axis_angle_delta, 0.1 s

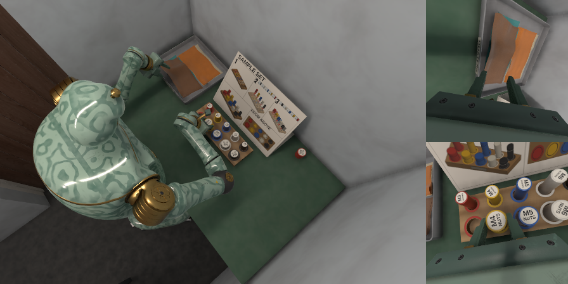R 446 -19 64, 57 -1 -82, -2 -100 1, 41. L 445 313 139, 52 -3 -85, 85 -8 52, 45. Base. Camera 149 -416 1164, 21 26 -94, 76 -66 -1

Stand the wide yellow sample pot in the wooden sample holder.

right position: -0.1 -0.1 -0.2; gripper: 3.7
left position: 0.0 0.0 0.0
base: 0.0 0.0 0.0
